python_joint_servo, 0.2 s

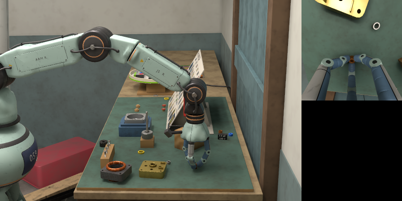R joints 5 63 53 1 58 -75, 660 -55 32, 0 0 -100, 34 94 0, 11, tips 0 -14 147, 13 7 146, -11 6 147. Torso joints 306. Base. Camera 616 -1483 693, -7 95 -29, 100 6 -2
arm.servo_j([0.081, 1.105, 0.929, 0.009, 1.010, -1.313])
arm.gripper.move(0.011)
arm.move_thumb(0.000, -0.014, 0.147)
arm.move_index(0.013, 0.007, 0.146)
arm.move_middle(-0.011, 0.006, 0.147)
torso.move(0.306)
base.move(0.000, 0.000, 0.000)

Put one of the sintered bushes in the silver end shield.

arm.gripper.move(0.000)
arm.move_thumb(0.000, -0.005, 0.142)
arm.move_index(0.001, 0.000, 0.140)
arm.move_middle(0.001, 0.000, 0.140)
